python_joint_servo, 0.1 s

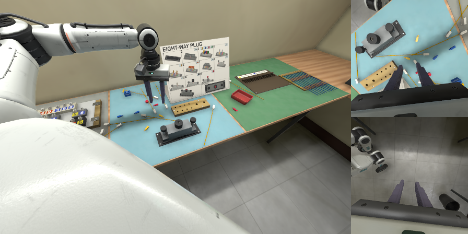R joints 99 86 -88 115 -85 100 -19, 360 -421 147, 0 0 -100, 74 -67 0, 38. L joints 107 62 -108 102 98 -85 -115, 453 336 109, 0 -1 -100, -46 89 -1, 47. Torso joints 283. Base. Head 31 50. Camera 136 40 486, 55 34 -76, 52 -85 0
right.servo_j([1.733, 1.495, -1.539, 2.002, -1.479, 1.739, -0.325])
right.gripper.move(0.038)
left.servo_j([1.873, 1.088, -1.888, 1.776, 1.706, -1.492, -2.009])
left.gripper.move(0.047)
torso.move(0.283)
base.move(0.000, 0.000, 0.000)
head.move(0.549, 0.870)

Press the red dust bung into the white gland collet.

left.servo_j([1.827, 1.128, -1.885, 1.648, 1.672, -1.477, -2.182])
head.move(0.547, 0.870)
